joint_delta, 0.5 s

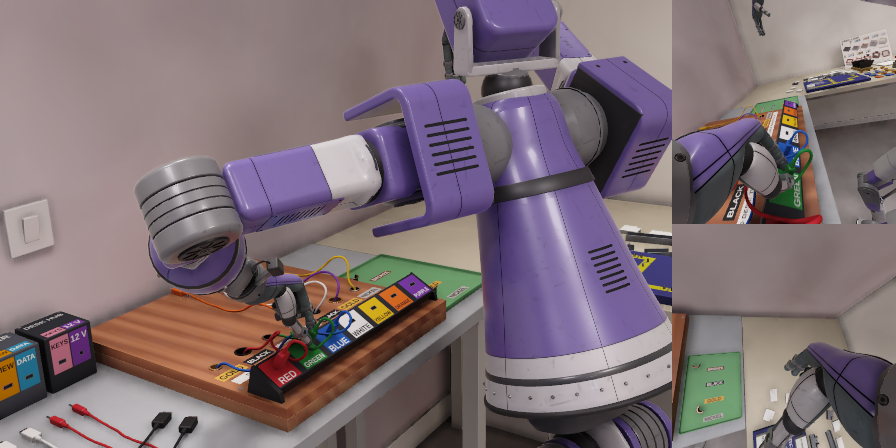R joints 135 27 -98 18 -87 105 -171, 561 -368 437, -44 18 -88, 83 -29 -47, 96, tips 15 -12 123, 21 106 124, 4 106 125, -13 107 122. L joints 87 100 -104 131 125 -34 -50, 247 233 107, -20 -32 -93, -63 77 -13, 0, tips 15 -37 124, 17 -58 125, 7 -45 63, -10 -43 56. Torso joints 489. Base. Camera -771 824 645, 80 -52 -29, -55 -83 -5

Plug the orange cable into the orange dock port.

R500500500499500500500500t500500500 L512509490493552482439501t504473488i504527487m500500500r500500500 B500500500
